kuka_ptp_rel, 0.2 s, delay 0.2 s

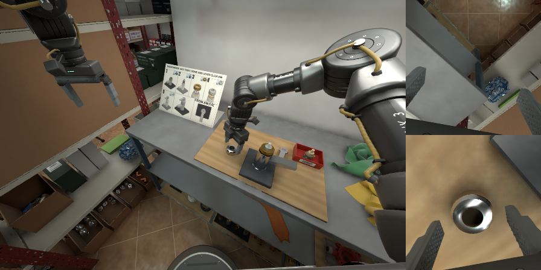R joints 112 14 -127 94 -57 19 51, 556 -160 56, 0 0 -100, -89 -45 0, 75. L joints 139 29 -129 85 -84 42 134, 542 327 309, 0 0 -100, 0 100 0, 110. Torso joints 724. Base. Camera 132 -3 543, 72 -3 -70, -4 -100 0

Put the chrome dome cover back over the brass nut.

R: PTP_REL {A1 -1.36, A2 0.11, A3 0.89, A4 -0.53, A5 -0.74, A6 -1.03, A7 -0.48}
L: PTP_REL {A1 0.06, A2 0.04, A3 -0.04, A4 -0.02, A5 -0.03, A6 0.03, A7 -0.09}
